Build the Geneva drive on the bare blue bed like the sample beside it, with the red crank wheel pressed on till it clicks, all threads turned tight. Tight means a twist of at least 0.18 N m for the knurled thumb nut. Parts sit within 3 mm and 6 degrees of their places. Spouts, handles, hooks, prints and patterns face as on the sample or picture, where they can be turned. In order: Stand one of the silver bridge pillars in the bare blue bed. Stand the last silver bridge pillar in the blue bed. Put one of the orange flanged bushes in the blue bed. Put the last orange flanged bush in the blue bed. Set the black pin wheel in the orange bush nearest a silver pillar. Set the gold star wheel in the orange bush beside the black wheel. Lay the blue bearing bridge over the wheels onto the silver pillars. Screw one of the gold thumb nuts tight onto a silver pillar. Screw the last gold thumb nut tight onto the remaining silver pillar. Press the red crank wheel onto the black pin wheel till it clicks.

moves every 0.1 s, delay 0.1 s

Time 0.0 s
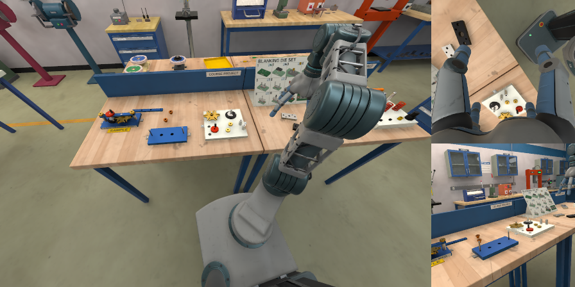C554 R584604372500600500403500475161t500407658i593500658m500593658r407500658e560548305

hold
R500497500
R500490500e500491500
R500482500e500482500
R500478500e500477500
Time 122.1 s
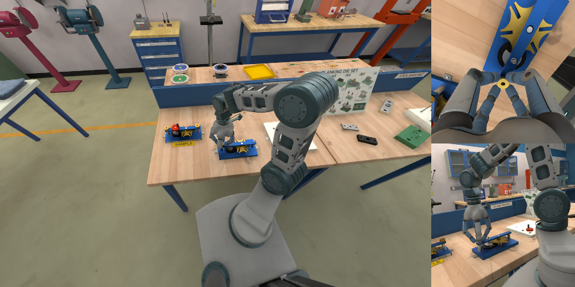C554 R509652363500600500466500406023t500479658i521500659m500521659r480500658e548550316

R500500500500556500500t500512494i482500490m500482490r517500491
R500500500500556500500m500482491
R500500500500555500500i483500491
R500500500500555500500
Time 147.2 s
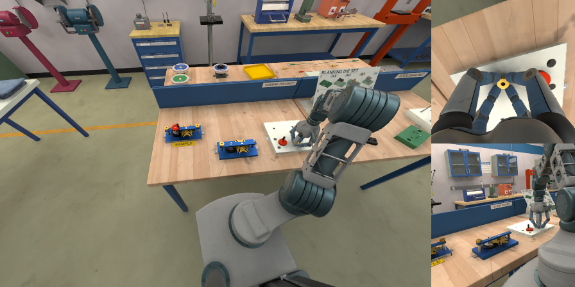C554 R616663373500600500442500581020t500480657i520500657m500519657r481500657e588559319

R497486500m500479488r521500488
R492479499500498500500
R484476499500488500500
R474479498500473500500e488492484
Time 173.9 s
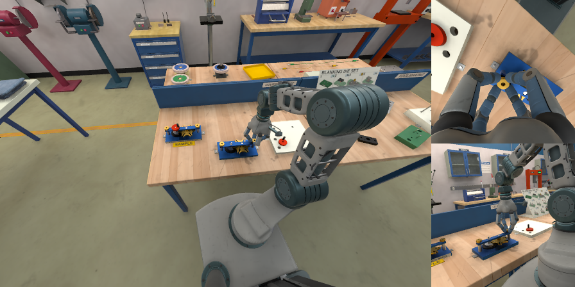C554 R553652368500600500402500518020t500481657i520500657m500519657r481500657e565550307

R500499500500555500500t500511495
R500499500500556500500
R500499500500556500500e501501500
R500499500500555500500
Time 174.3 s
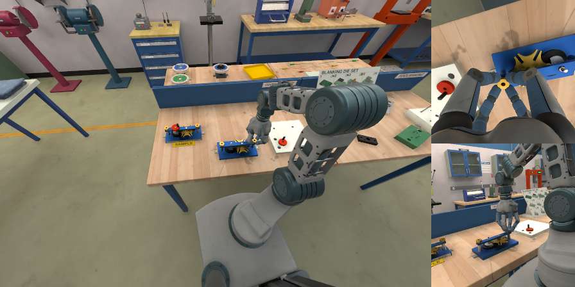C554 R553652368500600500447500585020t500481657i520500657m500519657r481500657e564549308

R500499500500555500500
R499500500500555500500
R500499500500555500500
R500499500501555500500
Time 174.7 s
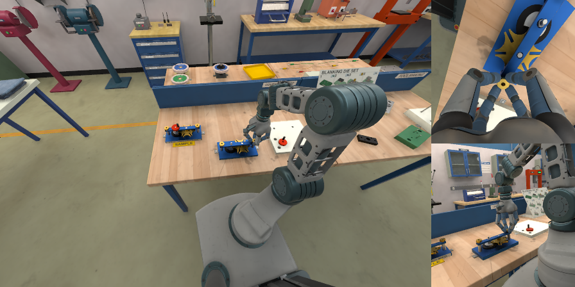C554 R553652368500600500525500597020t500481657i520500657m500520657r481500657e564549308

R500500500500556500500
R500499500500556500500
R500499500500555500500e500500499
R500499500501555500500
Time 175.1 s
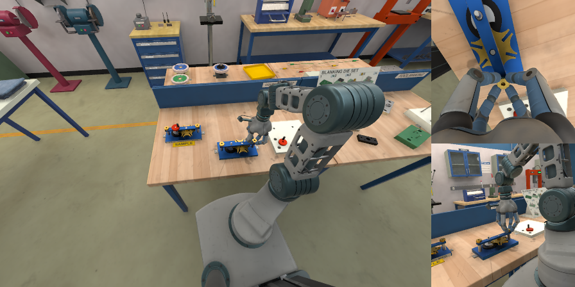C554 R553652368500600499588500547020t500481657i520500657m500519657r481500657e562549308

R500499500501555500500
R500500500500556500500
R500499500500556500500
R500499500500555500500
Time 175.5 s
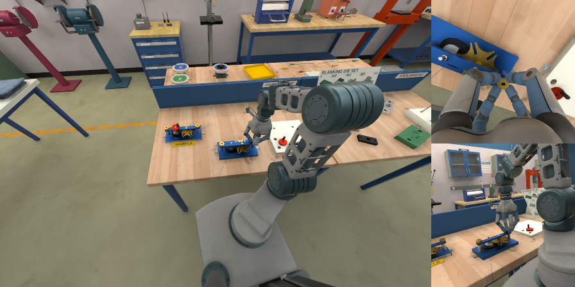C554 R553652368500600500594500467020t500481657i520500657m500519657r481500657e561549308

R500499500500553500500e498499500
R500499500500545500500
R500499500500534499500
R500499500500519499500
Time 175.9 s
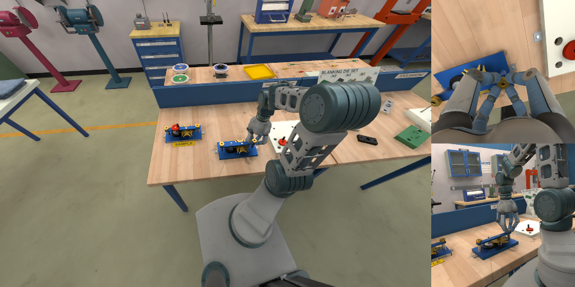C554 R553652368500600500550500413020t500481657i520500657m500519657r481500657e560548308

hold
hold
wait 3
Rm499484492
R500498500
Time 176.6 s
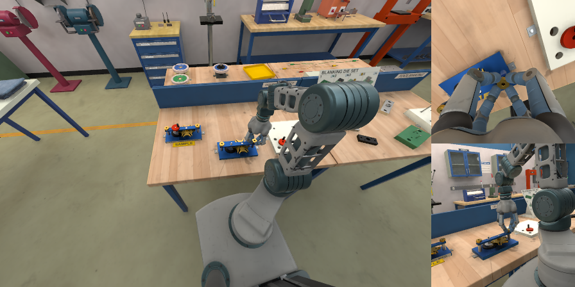C554 R553652368500600500540500409020t500481657i520500657m500520657r481500657e559548308

Rm499484492
Rm499484492
Rm499484492
R500498500500498500500t500506498i493500497m499492497r508500497
R500498500500495500500t500499500i499500500m500499500r499500500
R500499500500487500500t500498500i502500500m500502500r498500500
R500499500500477500500t500496500i504500500m500504500r496500500
R500499500500465500500t500494499i506500499m500506499r495500499
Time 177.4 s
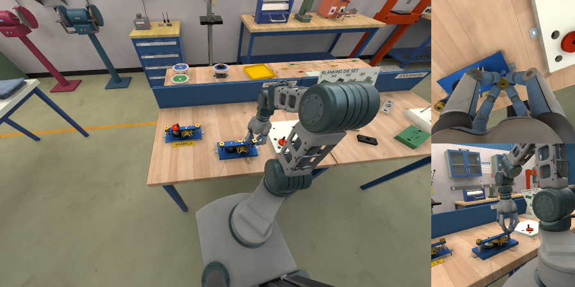C554 R553652368500600500549500413023t500479658i521500657m500521658r479500658e559548308

R501500500500454500500t500495500i505500500r495500500
R500500499500448500500m500503500
R500500500500446500500
R500500500499446500500
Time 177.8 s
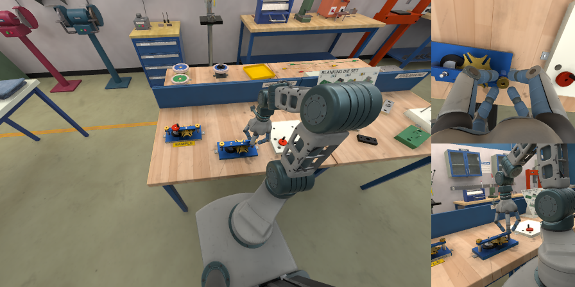C554 R553652368500600500591500458034t500473657i526500657m500526657r474500657e561548307

R500500500499446500500e507502501
R500500500500446500500
R501500499500446501500
R499500500500446501500
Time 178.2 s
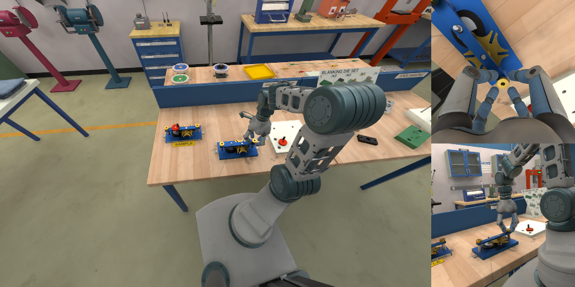C554 R553652368501600500593499537035t500473657i527500657m500527657r473500657e563549308

R500500500500446500500
R500500500500446500500
R500500500500446500500
R500500500500446500500
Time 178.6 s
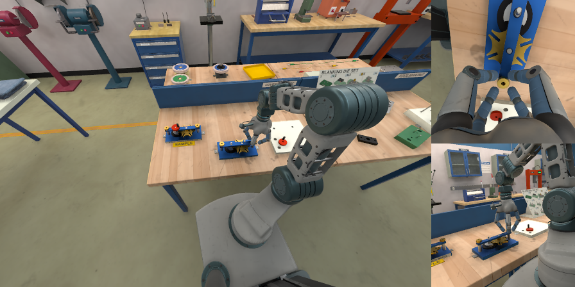C554 R553651368500600500538500593035t500473657i527500657m500527657r473500657e564549307

R500500500500446499500
R500500500500446499500
R500500500500445500500
R500500500499445500500
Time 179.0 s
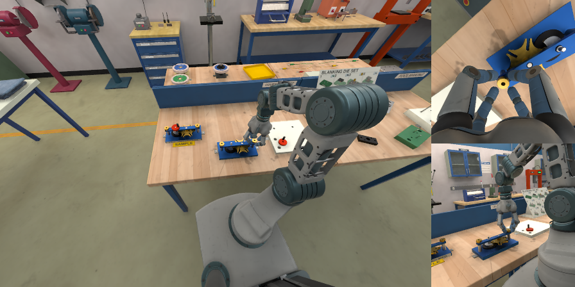C554 R553652368500600500460500592035t500473657i527500657m500527657r473500657e564549307

R500500500499446500500
R500500500500446500500
R500499500500446500500
R500499500500446500500
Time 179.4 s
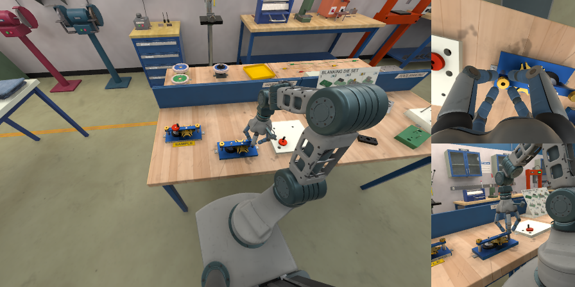C554 R553652368500600500406500534035t500473657i527500657m500527657r473500657e565550307

R500500500500446500500
R500500500500446500500
R500500500500446500500
R500500500500446500500
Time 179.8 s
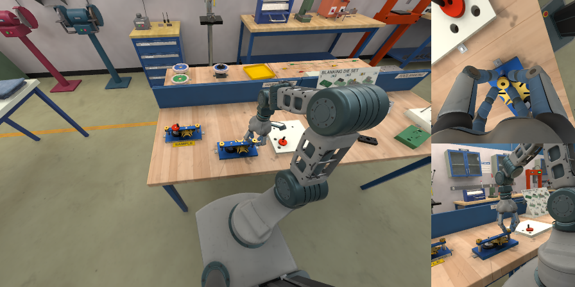C554 R553651368500600499410500456035t500473657i527500657m500527657r473500657e565550308

R500500500500446500500
R500500500500451500500
R500500500500461500500e503503498
R500500500500474500500
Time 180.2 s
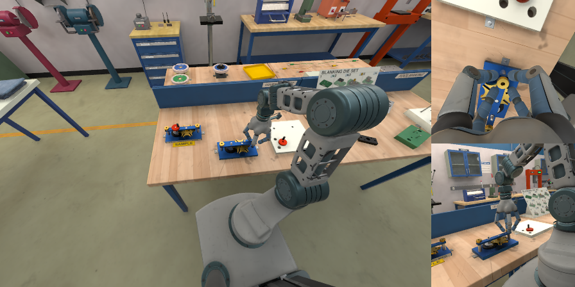C554 R553651368501600500467500406035t500473657i527500657m500527657r473500657e565550308

hold
hold
R500500500500500501500
hold
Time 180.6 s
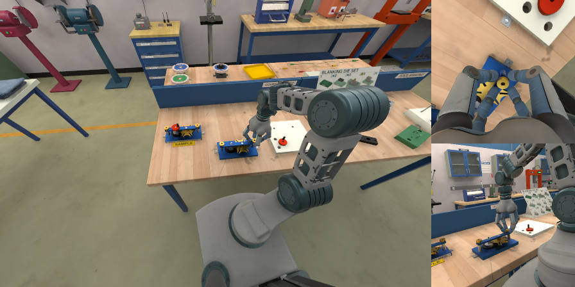C554 R553651368501600500490500401035t500473657i527500657m500527657r473500657e566551307

R500500500
hold
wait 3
R500501500
hold
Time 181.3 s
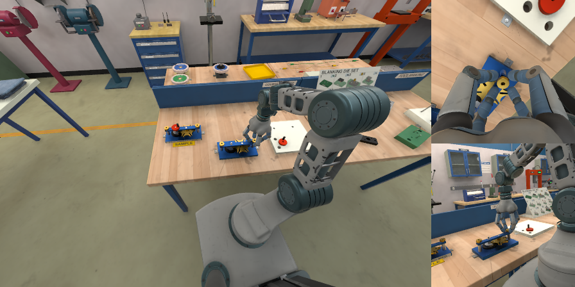C554 R553651368500600500490500400035t500473657i527500657m500527657r473500657e566551307

hold
hold
R500500500500502500500t500505500i496500500m500495500r505500500
R500500500500505500500
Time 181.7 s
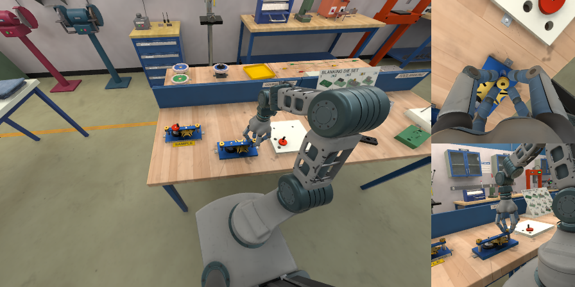C554 R553652368500600500490500401035t500473657i527500657m500527657r473500657e566551307

R500500500500512499500t500505500m500495500r505500500
R500499500500521499500t500505500i496500500m500495500r505500500
R500500500500536500500t500505500i496500500m500495500r505500500
R500500500500548500500t500500499m500498500r502500500
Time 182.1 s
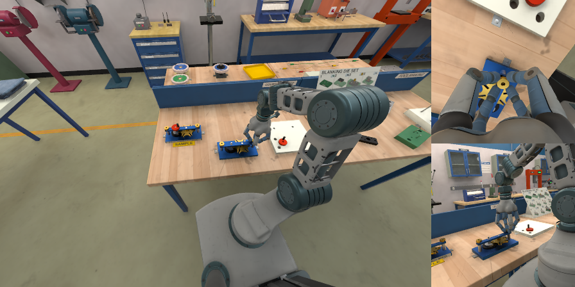C554 R553651368500600500466500406024t500479658i522500657m500521658r479500658e566551307

R500500500500554500500t500502499i499500500m500498499r502500499
R500500500500555500500t500506497i494500497m500492496r508500496
R500500500500555500500t500511496i488500494m500486493r514500493
R500500500500555500500t500513494i484500492m500482491r518500491
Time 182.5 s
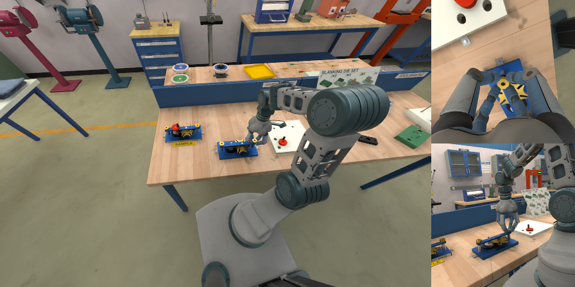C554 R553652368500600500409500458022t500480657i521500657m500520658r480500658e565550307

R500500500500555500500
R500500500500555500500e501500500
R500499500500556500500t500511495
R500499500500556500500
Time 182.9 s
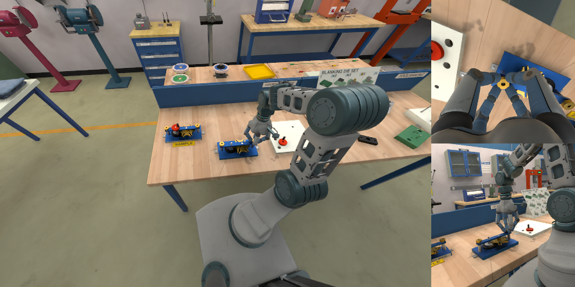C554 R553652368500600500408500538020t500481657i520500657m500520657r481500657e565550307

R499500500500555500500
R500499500500555500500
R500499500500555500500
R500499500500555500500
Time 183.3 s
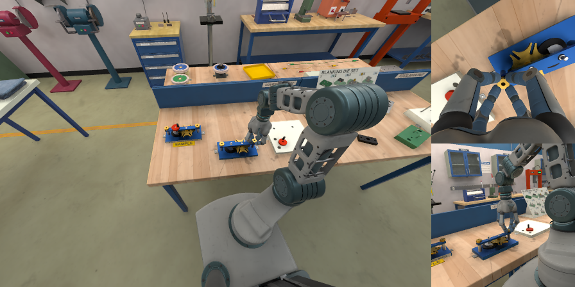C554 R553652368500600500465500594020t500481657i520500657m500520657r481500657e564549308

R500499500500555500500e501500500
R500499500500555500500
R500499500500555500500
R500499500500555500500
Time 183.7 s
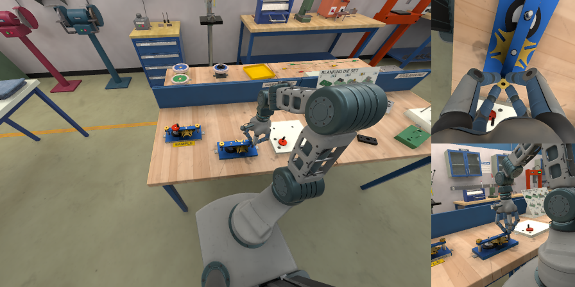C554 R553652368500600500544500590020t500481657i520500657m500520657r481500657e564549308

R500499500500555500500
R500499500500556500500
R500499500500556500500
R500499500501555500500e499500499
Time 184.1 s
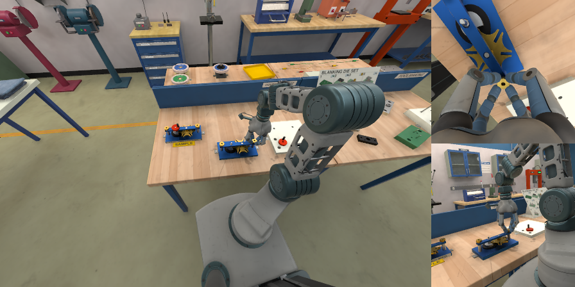C554 R553652368500600499596500528020t500481657i520500657m500520657r481500657e562549308

R500499500500555499500
R500499500500555500500
R500499500500555500500
R500499500501553500500
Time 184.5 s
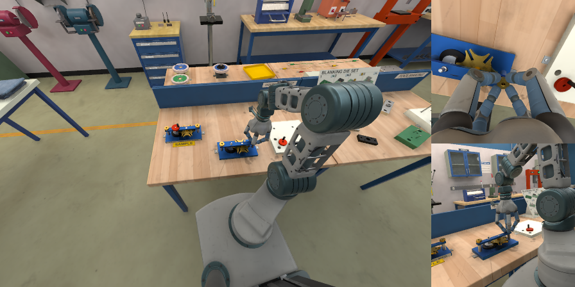C554 R553652368500600500586500449020t500481657i520500657m500520657r481500657e561549308

R500499500500545499500
R500499500500534500500e500500500
R500499500500519500500
hold
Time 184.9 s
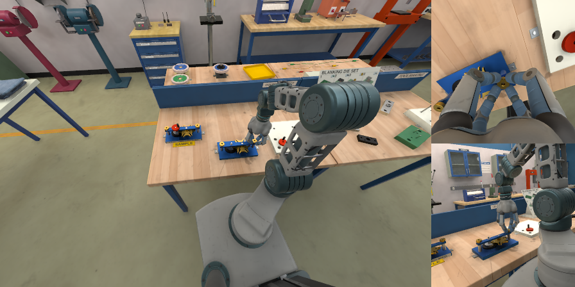C554 R553652368500600500543500410020t500481657i520500656m500520657r481500657e560548308

hold
hold
hold
hold
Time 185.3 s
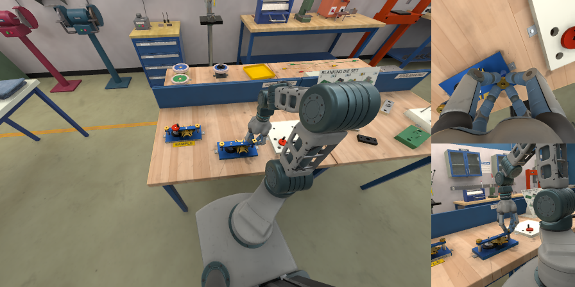C554 R553652368500600500541500409020t500481657i520500657m500520657r481500657e560548308

R500498500
hold
hold
hold
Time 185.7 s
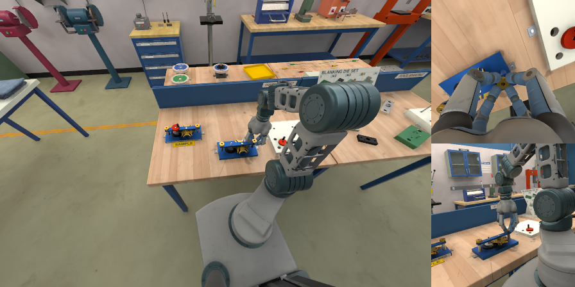C554 R553652368500600500541500409020t500481657i520500657m500520657r481500657e560548308

R500498500500496500500t500507497i490500496m500489495r511500495
R500498500500491500500t500502499i498500499m500497499r503500499
R500498500500482500500t500498500i502500500m500502500r498500500
R500499500500472500500t500496500i503500500m500503500r496500500
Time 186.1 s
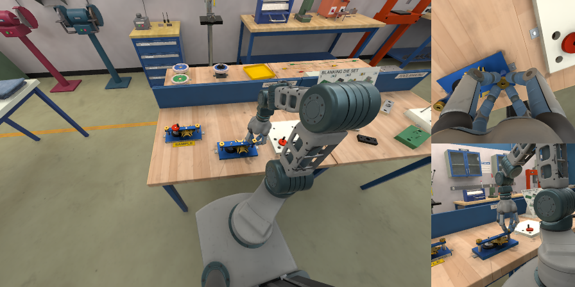C554 R553652368500600500550500413022t500480658i521500657m500521658r480500658e560548308

R500499500500461500500t500494500i506500500m500506500r494500500
R500499500500452500500t500494500i506500500m500506500
R500500499500448500500t500496500i503500500m500504500
R500500499500447500500t500499500
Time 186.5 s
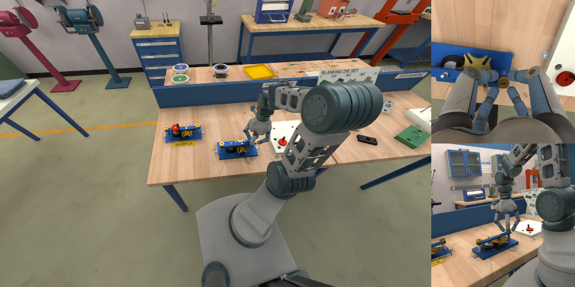C554 R553652368500600500591500458034t500473658i527500657m500526658r474500658e561548308

R500500500500447500500
R500500500499446500500
R500500500499447500500
R500500500500447500500
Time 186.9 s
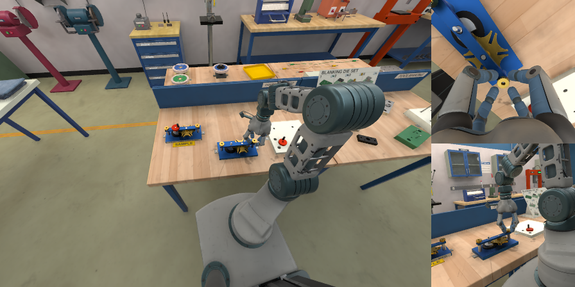C554 R553652368500600500594500535035t500473658i527500657m500527658r473500658e562549308

R500500500500447500500
R500500500500447500500e506502500
R500500500500447500500
R501500499499447500500
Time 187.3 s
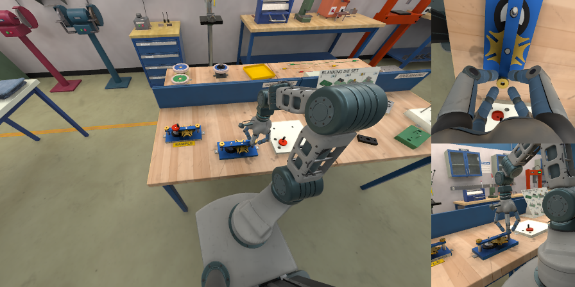C554 R553652368501600500541500591035t500473658i527500657m500527658r473500658e564549307

R499500500499447500500
R499500501500447500500
R501500500500447500500
R501500500500447500500
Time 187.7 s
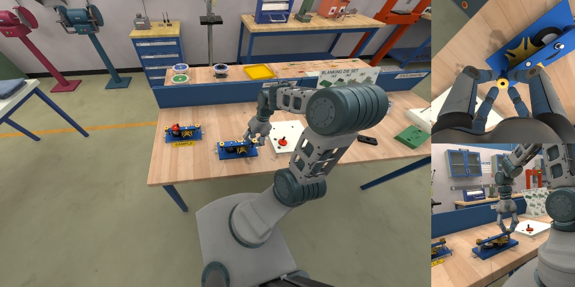C554 R553652368500600500464500593035t500473658i527500657m500527658r473500658e564550308

R500500500500447500500
R499500500500447500500
R500500500500447500500
R500500500500448500500
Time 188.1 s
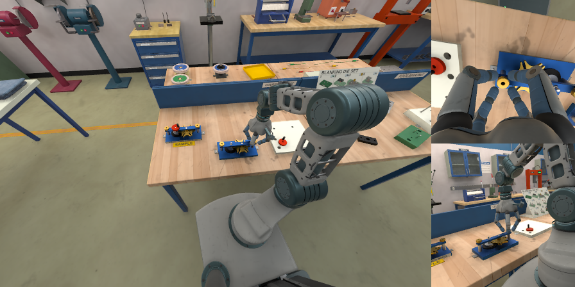C554 R553652368500600500409500541035t500473658i527500657m500527658r473500658e565550307

R500500500500456500500
R500500500500468500500
R500500500500483500500
R500499500500494499500
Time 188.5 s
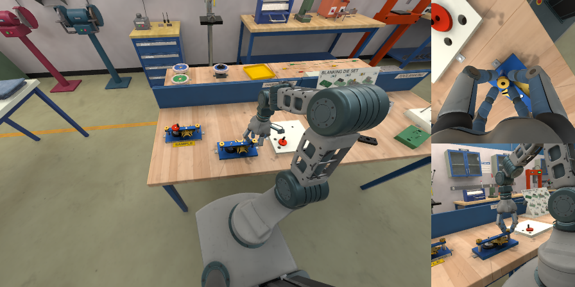C554 R553652368500600500401500484035t500473658i527500657m500527658r473500658e565550307

hold
hold
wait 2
R500501500
hold
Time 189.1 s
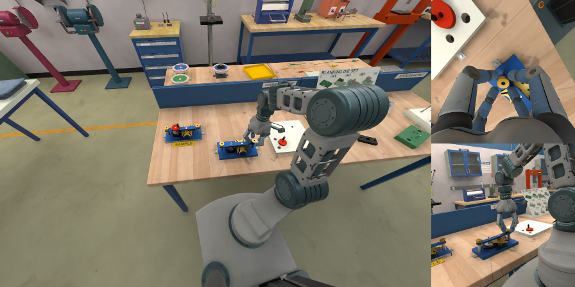C554 R553652368501600500402501482035t500473658i527500657m500527658r473500658e565550307

R500501500
hold
hold
hold
R500500500500502500500t500505500i496500501m500494500r506500500
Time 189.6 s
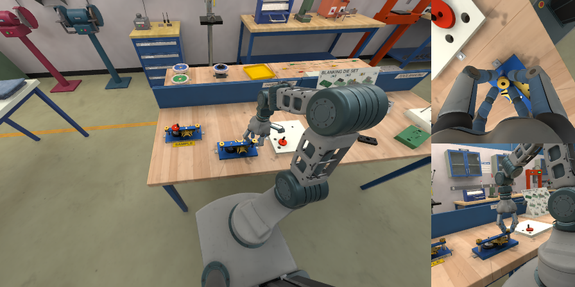C554 R553652368501600500402501482035t500473658i527500657m500527658r473500658e565550308

R500500500500505500500
R500500500500512500500t500505500i496500500m500494500r506500500
R500500500500521500500t500505500i494500500m500494500r506500500
R500500500500535500500t500505500i494500500m500494500r506500500e502502499
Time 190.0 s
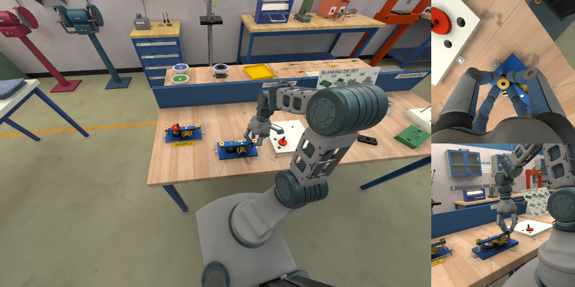C554 R553652368501600500400501495025t500478658i523500658m500522658r479500658e565550308

R500500499500547500500t500501500m500499500r501500500
R500500499500552501500t500504497i494500496m500493496r507500496
R500501500500554500500t500508495i488500493m500486492r515500492
R500500500500554500500t500512494i484500491m500481490r520500489
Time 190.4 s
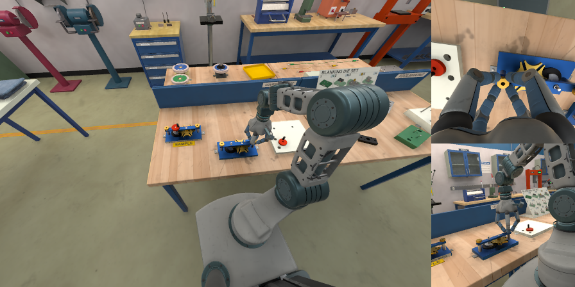C554 R553652368500600500420500560021t500480657i520500658m500520658r480500658e565550307

R500499500500554500500
R500499500500554500500m500483491r518500491
R499499500500554500500
R499499500500554500500
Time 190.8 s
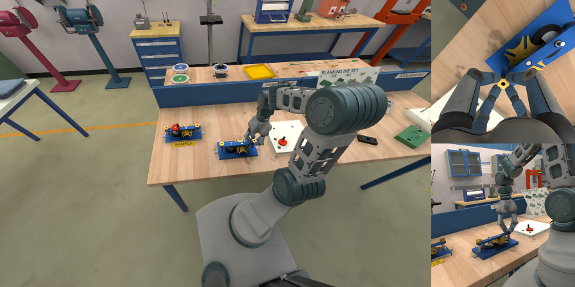C554 R553652368500600500487500599020t500480657i520500657m500519657r481500658e564550308

R500499500500554500500
R500499500500555500500
R500499500501555500500e501500499
R499499500501555500500
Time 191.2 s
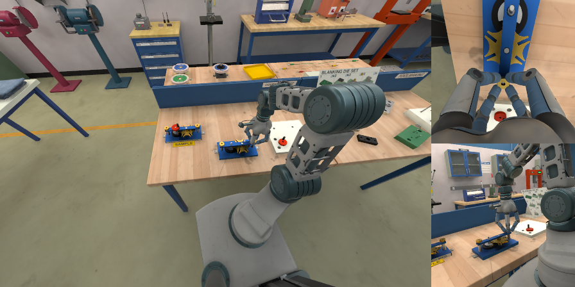C554 R553652368500600499562500578020t500480657i520500657m500519657r481500658e563549308

R500500500500486500500
hold
hold
hold
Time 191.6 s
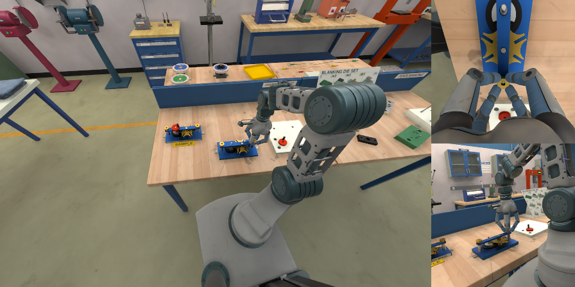C554 R553652368500600500561500579020t500480657i520500657m500519657r481500658e563549308

hold
R500500500500503500500t500512494i481500490m499480490r521500489
R500500500500507500500t500514493i479500488m499478488r523500487
R500500500500512500500r524500487
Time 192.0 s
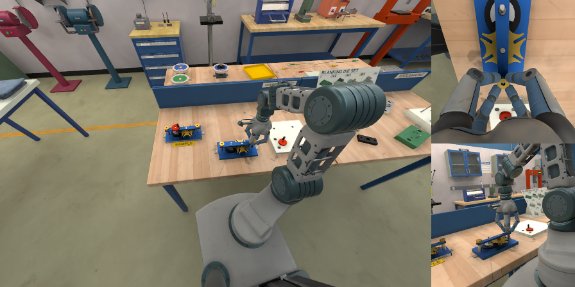C554 R553652368500600500564500577020t500481657i520500657m500519657r481500658e563549308

R500500500500515500500i479500488
R500500500500516500500
R500500500500515500500
R500500500500514500500
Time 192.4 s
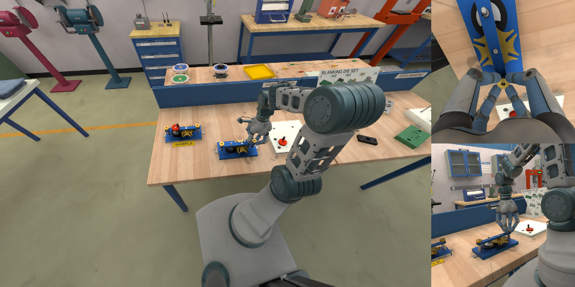C554 R553652368500600500579500561020t500481657i520500657m500519657r481500658e563549308

R500500500500513500500
R500500500500513500500
R500500500500512500500m499477487
R500500500500510500500
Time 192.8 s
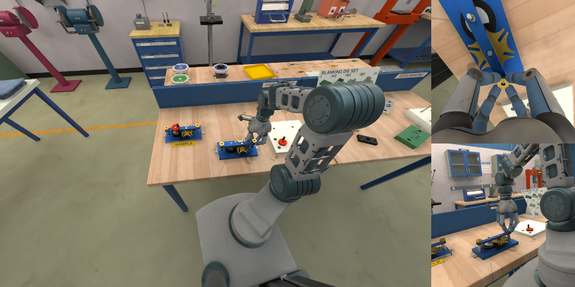C554 R553652368500600499589500546020t500481657i520500657m500519657r481500658e563549308

R500500500500508500500
R500500500500507500500
R500500500500506500500
R500500501500505500500
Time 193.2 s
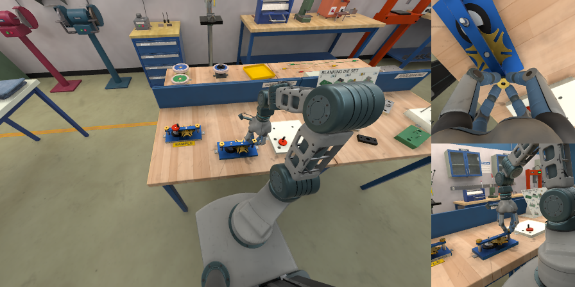C554 R553652368500600499593500538020t500480657i520500657m500519657r481500658e563549308

R500500501500504500500
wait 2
Rt500507497i488500495m500488495r512500494
R500499500t500501500i499500500m500501500r499500500
R500498500t500498500i502500500m500502500r498500500
